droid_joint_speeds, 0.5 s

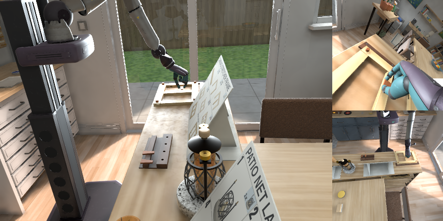R joints -42 75 -17 87 43 -12 1, 572 232 43, 0 0 -100, 100 -5 0, 6, tips 15 32 124, 16 61 125, 7 44 63, -10 42 56, -22 41 51. Torso joints 916. Base. Camera 518 -1178 552, -3 91 -42, 100 0 -7

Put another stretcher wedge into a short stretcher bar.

[0.42, -0.05, 0.18, 0.12, -0.37, -0.18, 0.02, 1.00, 0.000, 0.000, 0.000, 0.000, 0.000, 0.000, 0.000, 0.000, 0.000, 0.000, 0.000, 0.000, 0.000, 0.000, 0.000, 0.000, 0.000, 0.000, 0.000]
